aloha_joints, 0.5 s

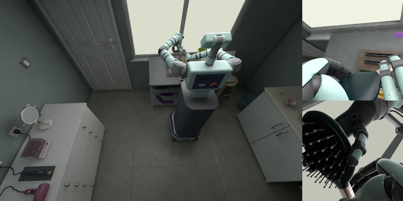R joints 81 15 -99 71 -9 -75 149, 625 102 1046, 82 30 -49, 46 16 87, 18, tips 13 25 105, 17 55 106, 4 56 105. L joints 78 41 -60 74 106 -111 134, 583 147 1056, -19 -41 -89, -60 -68 43, 55, tips 12 -7 104, 18 -76 105, 3 -73 105. Torso joints 326. Base. Camera -789 454 1996, 57 2 -82, -2 -100 -4
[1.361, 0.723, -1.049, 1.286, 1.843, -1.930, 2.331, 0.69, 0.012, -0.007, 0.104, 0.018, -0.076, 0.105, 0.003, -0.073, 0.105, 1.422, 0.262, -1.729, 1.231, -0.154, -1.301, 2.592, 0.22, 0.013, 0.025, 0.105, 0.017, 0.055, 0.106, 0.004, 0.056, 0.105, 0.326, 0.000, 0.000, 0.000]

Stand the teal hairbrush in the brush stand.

[1.361, 0.723, -1.048, 1.287, 1.844, -1.930, 2.332, 0.50, 0.014, -0.018, 0.104, 0.017, -0.067, 0.106, 0.003, -0.070, 0.104, 1.422, 0.262, -1.729, 1.231, -0.154, -1.301, 2.592, 0.00, 0.013, 0.030, 0.104, 0.017, 0.047, 0.106, 0.004, 0.048, 0.105, 0.326, 0.000, 0.000, 0.000]
